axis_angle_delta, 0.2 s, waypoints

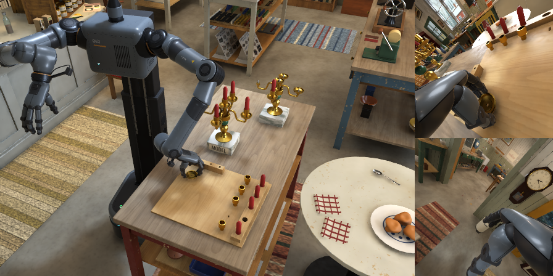R 607 -25 424, 0 0 -100, 100 0 0, 96, tips 17 -13 122, 29 106 123, 6 107 125, -18 107 121. L 343 421 28, -1 2 -100, 54 -84 -3, 48, tips 17 -12 124, 26 -76 125, 6 -77 125, -13 -40 67. Base. Camera 1476 801 1205, -75 -20 -63, -26 96 0

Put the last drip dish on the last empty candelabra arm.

right rotation: -0.30 -0.95 -0.02 0.1; thumb: 0.0 0.0 0.0
left position: 0.0 0.0 0.0; gripper: 3.2; thumb: 0.1 -1.2 -0.1; index: 0.0 0.2 -0.1; middle: 0.0 0.4 -0.2; ring: 0.0 0.0 -0.3
base: 0.0 0.0 0.0
